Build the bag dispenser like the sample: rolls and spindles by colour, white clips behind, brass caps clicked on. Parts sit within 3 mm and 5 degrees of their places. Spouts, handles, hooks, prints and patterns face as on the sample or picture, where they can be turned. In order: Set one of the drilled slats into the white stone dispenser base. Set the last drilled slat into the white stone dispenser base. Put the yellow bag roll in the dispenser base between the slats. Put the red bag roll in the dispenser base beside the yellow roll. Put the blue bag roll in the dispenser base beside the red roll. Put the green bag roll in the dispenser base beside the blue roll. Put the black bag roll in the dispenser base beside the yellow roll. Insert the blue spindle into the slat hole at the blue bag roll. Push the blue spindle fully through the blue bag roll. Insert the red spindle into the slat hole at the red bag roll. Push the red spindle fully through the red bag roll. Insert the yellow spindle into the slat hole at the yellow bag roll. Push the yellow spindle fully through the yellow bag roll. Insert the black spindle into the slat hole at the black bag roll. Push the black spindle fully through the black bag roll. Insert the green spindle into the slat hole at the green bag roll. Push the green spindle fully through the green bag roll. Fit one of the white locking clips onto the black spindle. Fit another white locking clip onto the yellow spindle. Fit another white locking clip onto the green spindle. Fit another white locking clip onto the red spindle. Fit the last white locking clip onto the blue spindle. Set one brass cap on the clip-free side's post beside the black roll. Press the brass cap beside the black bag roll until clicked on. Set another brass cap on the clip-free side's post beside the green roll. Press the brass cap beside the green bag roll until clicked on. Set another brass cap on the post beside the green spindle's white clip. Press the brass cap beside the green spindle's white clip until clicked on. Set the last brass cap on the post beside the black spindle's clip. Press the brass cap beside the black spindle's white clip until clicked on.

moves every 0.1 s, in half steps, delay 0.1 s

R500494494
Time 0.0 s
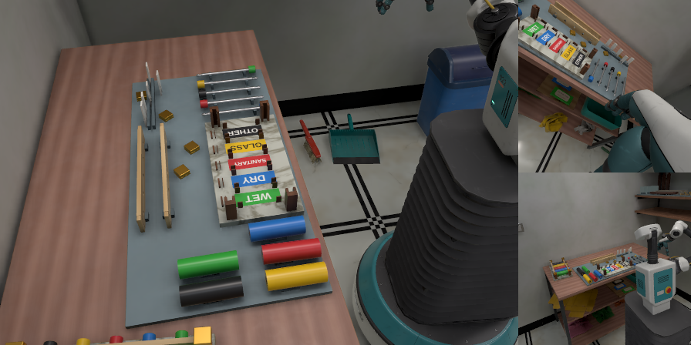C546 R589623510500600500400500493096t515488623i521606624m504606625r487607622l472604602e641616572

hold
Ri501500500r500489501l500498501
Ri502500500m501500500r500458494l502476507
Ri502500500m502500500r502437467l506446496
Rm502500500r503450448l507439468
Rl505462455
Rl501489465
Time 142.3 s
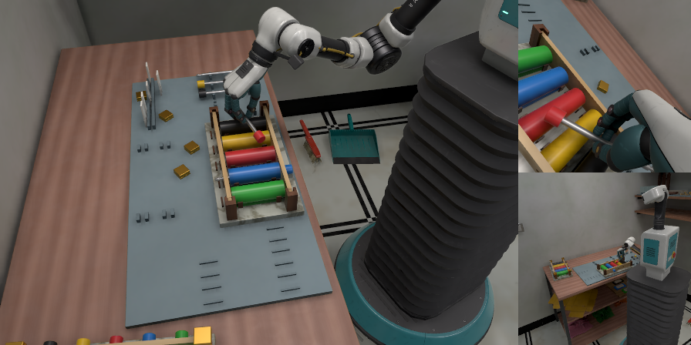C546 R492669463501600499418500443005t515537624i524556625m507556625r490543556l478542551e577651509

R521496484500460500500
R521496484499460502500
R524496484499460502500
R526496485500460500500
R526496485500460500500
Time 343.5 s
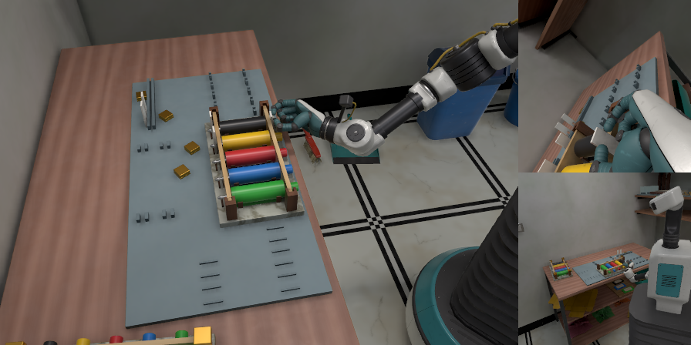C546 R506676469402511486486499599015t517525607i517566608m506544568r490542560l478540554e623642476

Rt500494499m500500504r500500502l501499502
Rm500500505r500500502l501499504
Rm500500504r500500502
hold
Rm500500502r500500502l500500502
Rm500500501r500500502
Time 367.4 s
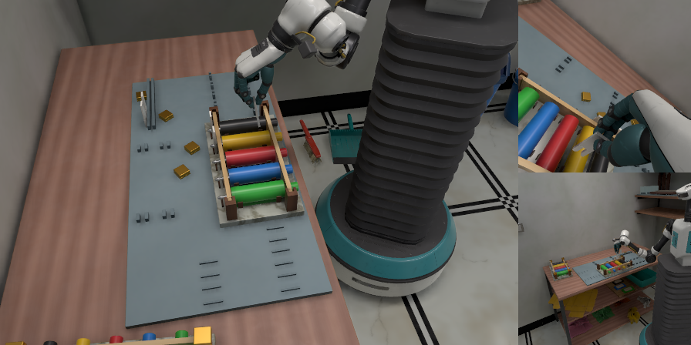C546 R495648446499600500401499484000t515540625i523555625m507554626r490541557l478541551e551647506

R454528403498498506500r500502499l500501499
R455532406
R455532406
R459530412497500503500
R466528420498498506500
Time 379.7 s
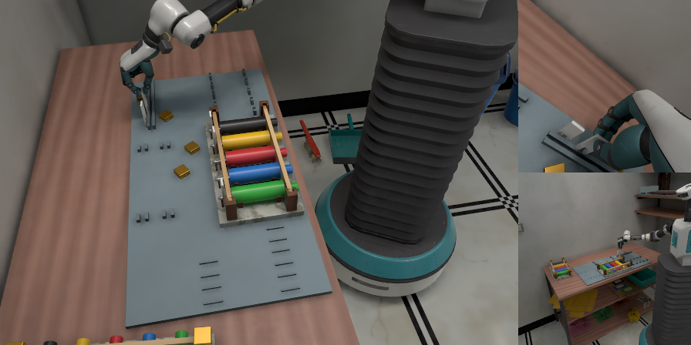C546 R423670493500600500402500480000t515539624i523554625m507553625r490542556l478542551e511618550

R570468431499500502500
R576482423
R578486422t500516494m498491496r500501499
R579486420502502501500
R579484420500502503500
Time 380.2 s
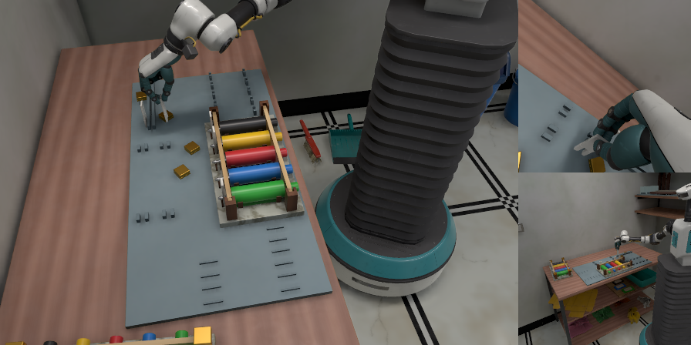C546 R443664472498600500402498481000t515539624i523554625m506553625r490543556l478542551e516628543

R578484419
R579484420499500502500
R578486422500500503500
R578486422499502504500
R575486425499502504500
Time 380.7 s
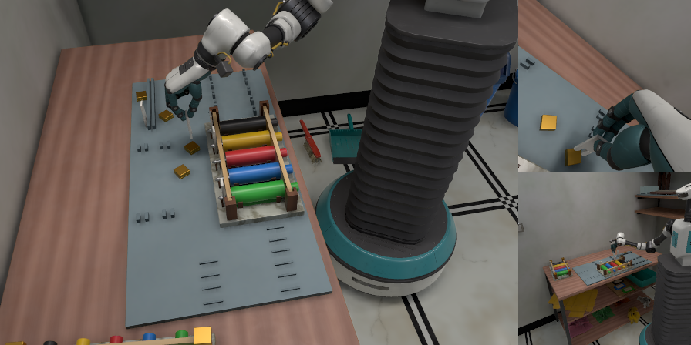C546 R460661453496600499402496482000t515539624i523554625m506553625r490543556l478542551e530640523

R569486432
R557488443
R542492460
R526494475
hold
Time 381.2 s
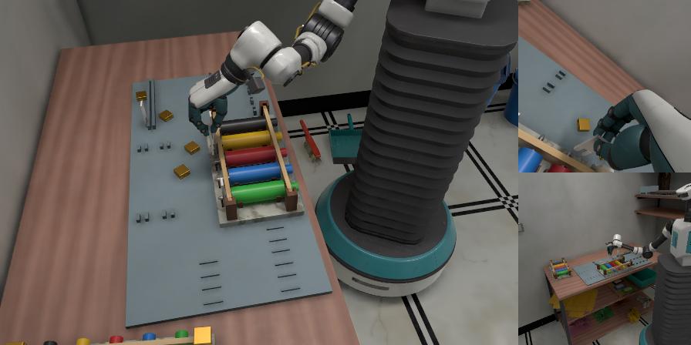C546 R473660440495600499402495482000t515539624i523554625m506553625r490543556l478542551e540643508

hold
hold
hold
hold
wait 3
Rt499516494i499492497m500492496
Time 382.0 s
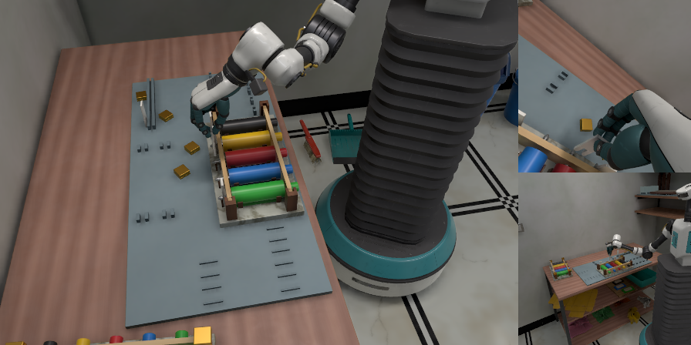C546 R473660440495600499402495482000t515539624i523554625m506553625r490543556l478542551e541643508

hold
hold
R507500504500494503500t500520492i499491496m499490495
R513504503500490506500
R510516503502492504500
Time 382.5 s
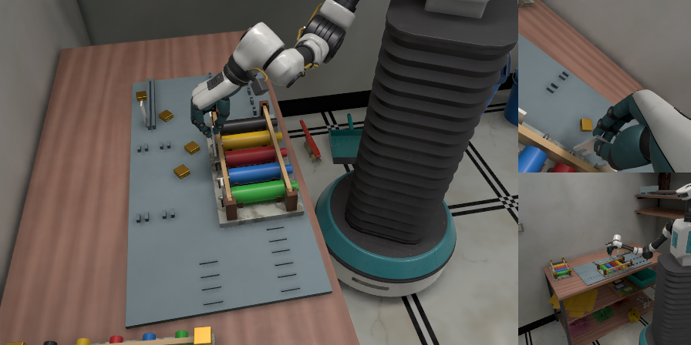C546 R474661440493600499403493478000t514539624i524553625m506554625r490543556l478542551e541644510

R507524501t501521491m500489494
R504530501500498500500
R503526500m499489494
R502518501
R503510503
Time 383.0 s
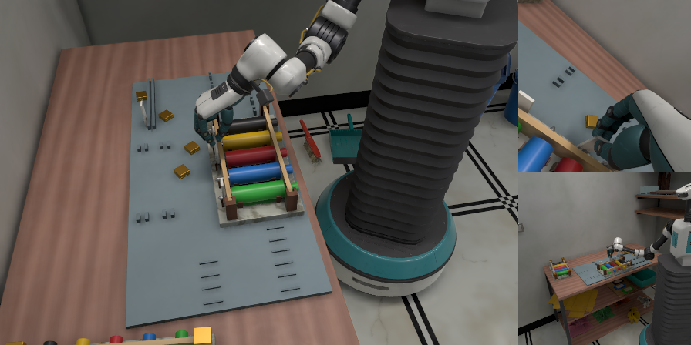C546 R474667440492600499403492477000t514539624i524553625m507554625r490543556l478542551e543646511

R505508504
R506512502
R504516501
R503516500
R503516503
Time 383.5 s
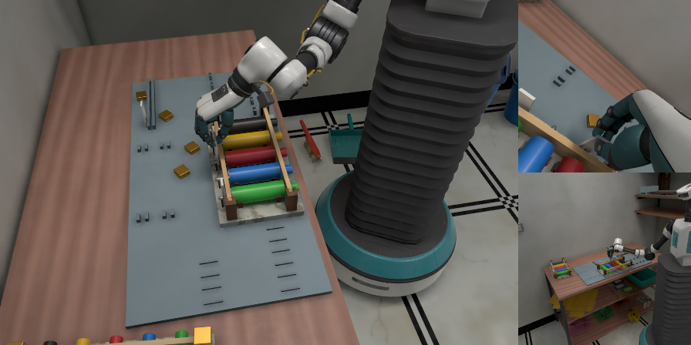C546 R474668441492600498403492477000t514540624i524553625m506554625r490543556l478542551e543646512

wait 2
Rt502520492m499488494
hold
R503510500501504496500
R498514499503510490500t503521491
R496516499505512485500
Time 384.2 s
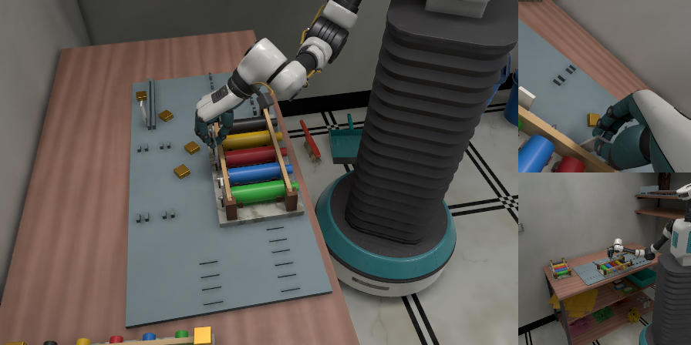C546 R474669441494600499402494480000t514540624i524553625m507554625r490543556l478542551e543645511

R496518499506508484500
R497516500503502487500
hold
hold
hold
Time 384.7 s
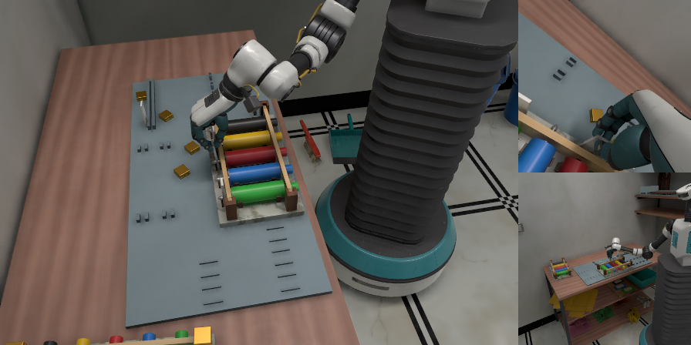C546 R473671440502600501402502482000t514540624i524553625m507554625r490543556l478542551e541643508

R504510501501502498500
R504514501501504498500
R504514501
R506516502
hold
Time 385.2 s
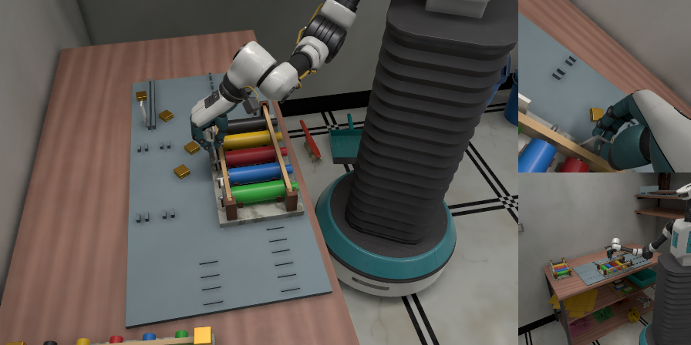C546 R473671440502600501401502484000t514540624i524553625m507554625r490543556l478542551e541643508

hold
hold
R509512502502500504500
R513514503499500510500t503521491i497491496m498487493
R515516505498500514500
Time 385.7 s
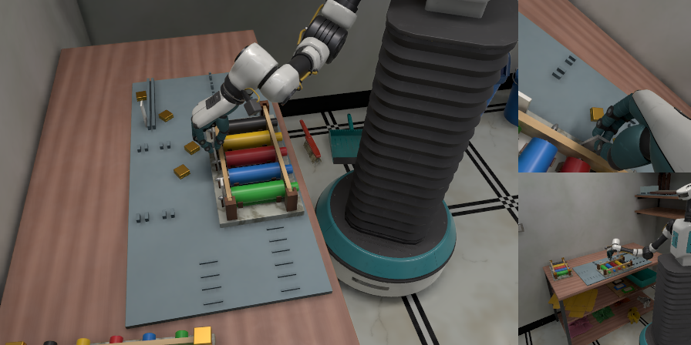C546 R473672440498600500401498484000t514540624i524553625m506554625r490543556l478542551e543644508

R512518505500500513500
R509518505
R506518505502500501500
R505518504
hold
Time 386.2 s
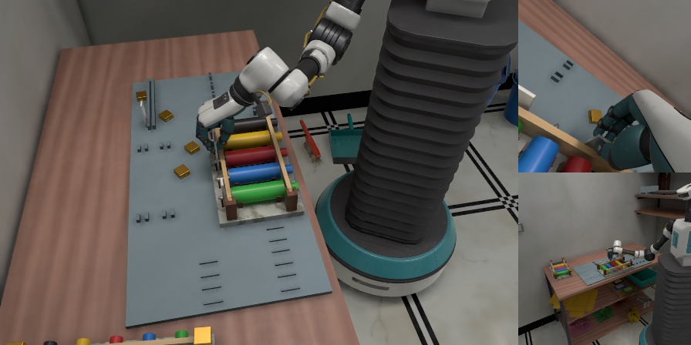C546 R474672440491600499402491484000t514540623i523554625m503554625r490543556l478542551e545646510

hold
R503506503
R503496503
R502494501
Rt502516494i499492497m502490495
Rt501506498i500497499m501497498
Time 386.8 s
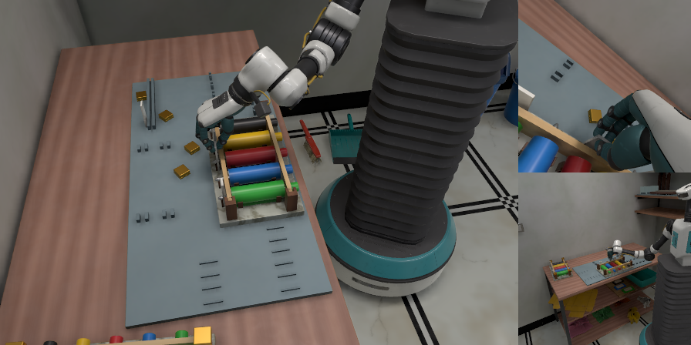C546 R474672440493600500402493484000t514540624i523554625m503554625r490543556l478542551e545646510

Rt500499500i500501500m499501500
Rt500497500i500503500m499503500
Rt500496500i500504500m499503500
Ri500503500
Rm500503500r500499502l500499502
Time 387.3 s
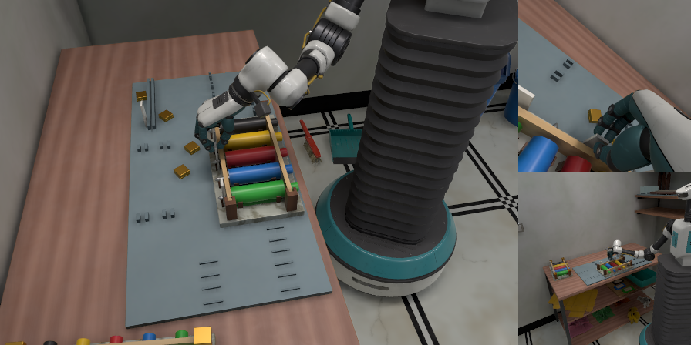C546 R474672441493600500402493484008t514535624i523558625m503558625r490543556l478541551e545646510

Rt501499500i500502500m502503500r500499504
Rt501499500l500498505
Rm502501500r500499506l500499503
Rt501499501m502501500r500500504
Rr500500503l501500502
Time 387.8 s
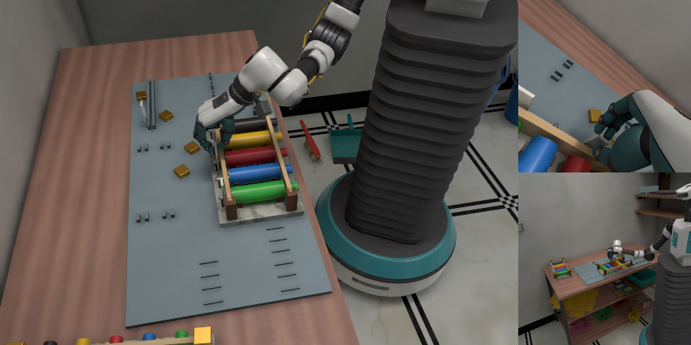C546 R474672440492600500402493484012t515534624i523560625m505560625r490541563l478540556e545646510

Rr500500502
Rr500500502
R502490501l500500502
R502476501r500499501
R502466501r500499501
R504464501l501500501
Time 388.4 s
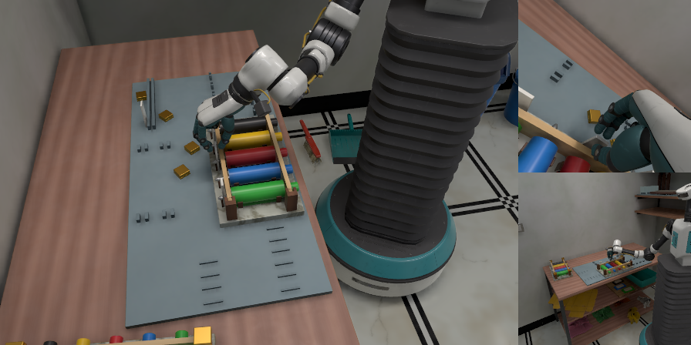C546 R474669440492600500402493484012t515533625i523560625m506561625r490540565l478539559e544646509

R510474503501500496500
R522484505500496487500
R523498507500496487500
R515504505499498492500
R506510502
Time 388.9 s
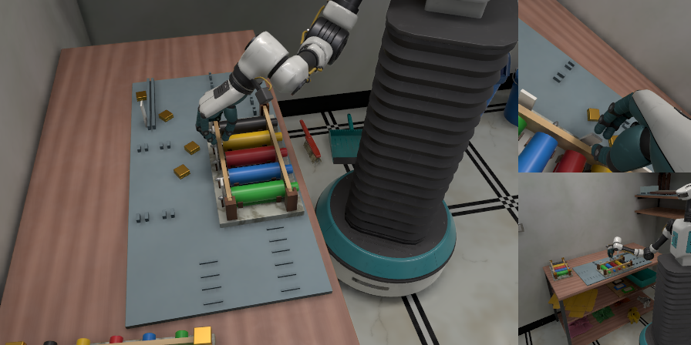C546 R478666441499600500402499482012t515533625i523560625m506561625r490540566l479539559e543645510

R502508501
R502510501
R503510500
R504514501i501501501
R504520501
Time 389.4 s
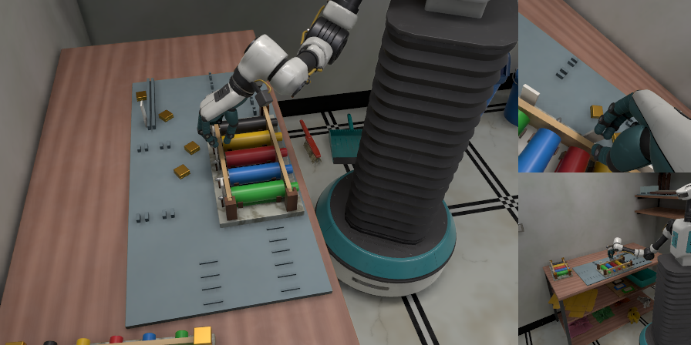C546 R477668441499600499402499482011t515533625i523559624m506560625r490540566l479539559e544646510

R503522503i501503501
Ri501505501
Ri501506502m500503502
hold
Ri501507503m500504503
Ri501508503
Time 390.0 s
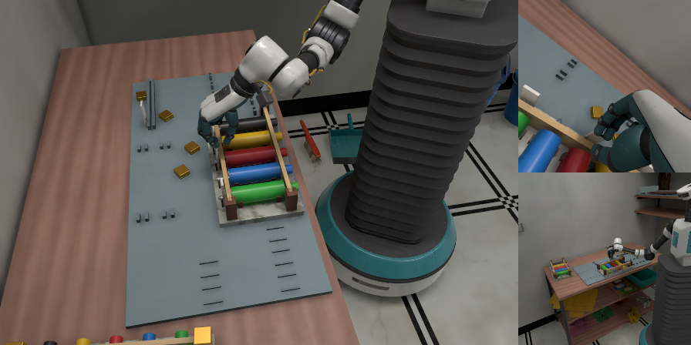C546 R477668441498600498402498482010t515533625i523557624m506559624r490540566l479539559e544646510

R506510502i501509503m500505503
R506498502t500499500i501510503m501505503
R503488503i501510502m501505502
R499482504
R485482514i500498499m500502500
R468486528i500495499m499498499
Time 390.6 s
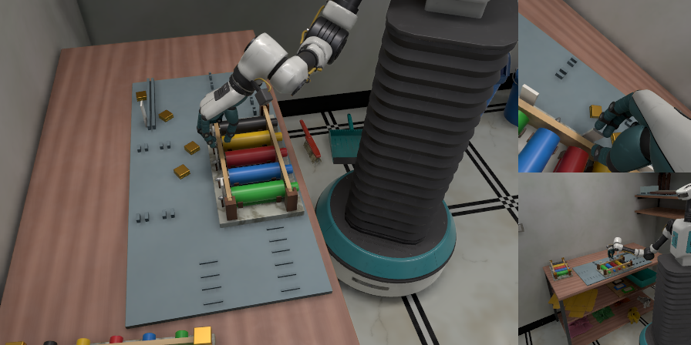C546 R477667442500600500402500482019t515532625i524568627m507565627r490540566l479539559e542645511

R444492550500502500500i499495499m499497499
R425494562500504500500m500497499
R416494570i500498499
R413494570500504500500
R416494570
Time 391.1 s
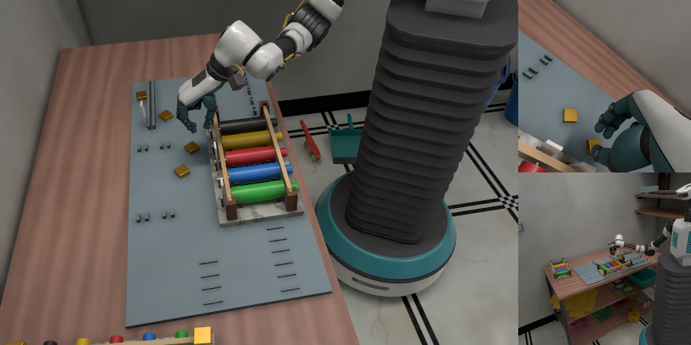C546 R460666455500600500401500484015t515532625i524561625m507562626r490540566l479539559e528638525

R417492569499504502500
R417492569
R413494570502504501500
R415494572
R417494569499504502500
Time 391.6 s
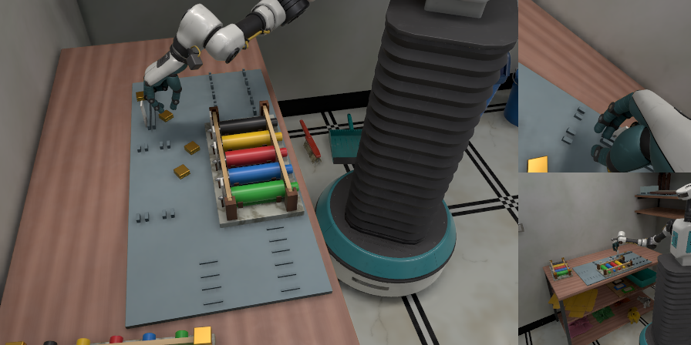C546 R436665475500600500401501487014t515532625i524561625m507562626r490540566l479539559e516628536

R423496565499502502500
R433502556
R453512539
R476522522502502501500
R492516509
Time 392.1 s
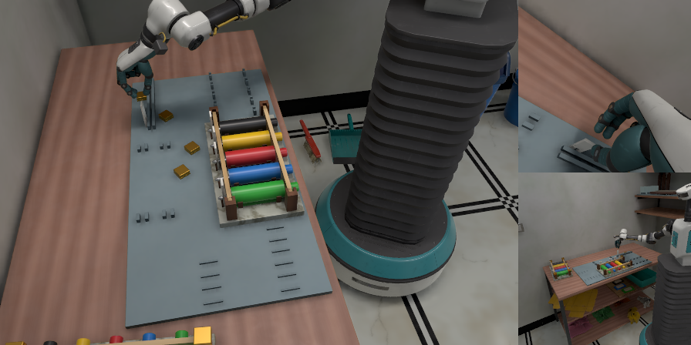C546 R421668487500600500401500489014t515532625i524561625m507562626r490540566l479539559e512622537

hold
hold
hold
hold
R503506500500506500500
R504516498500510500500
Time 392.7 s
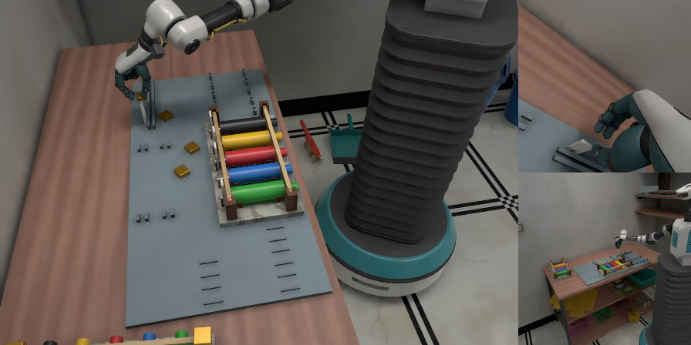C546 R420669487500600500400500490014t515532625i524561625m507562626r490540566l479539559e513623535

R505528497500510500500
R504532498499506502500
R503524500499504502500
R503512503t500506500i500496501m500494500
R503504503
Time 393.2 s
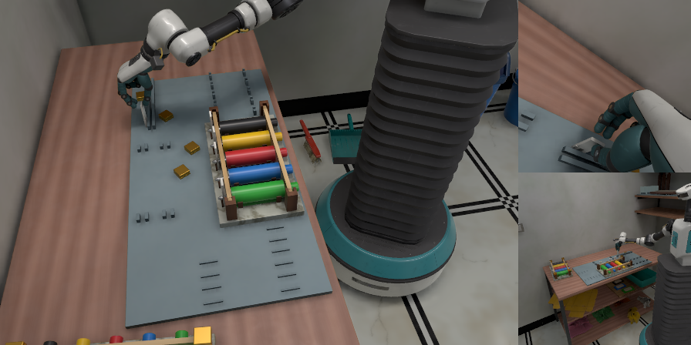C546 R420676486500600500400500496014t515532625i524561625m507561626r490540566l479539559e515625531

Rt500506500i500494500m500494500
R504498501t500506499i500492499m500494499
Ri500494499m500497499
Rt501508497i499496498m499497498r500500499l500500499
Rt502516494i498495497m499494496r500500497l500500497
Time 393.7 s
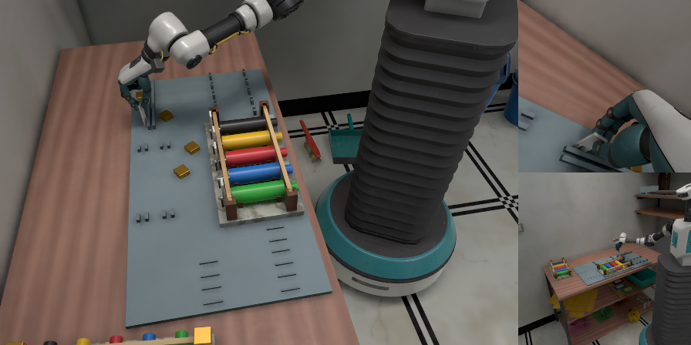C546 R421677486500600500400500496001t515538625i525554626m507555626r490540566l479539559e515625531

Rt502520491i497493496m499491495
Rt502518493r500500497l501500497
Ri498491497r500500497
Rl501501498
Rr500500497l500500498
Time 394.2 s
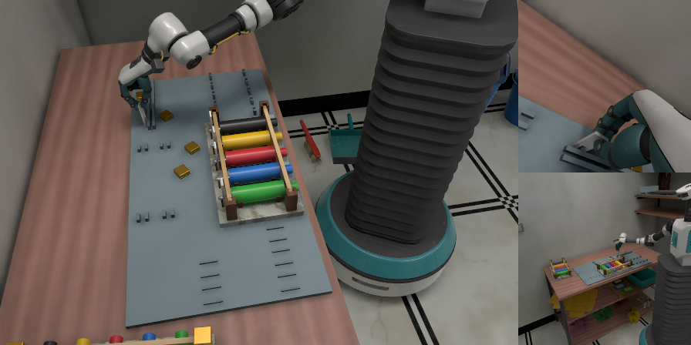C546 R421677486500600500400500496000t515540624i524554625m506554625r490540561l479540555e515625531

R504494501
Rt502518493r500501497l500500498
hold
hold
Rt501509497i499496498m500495498
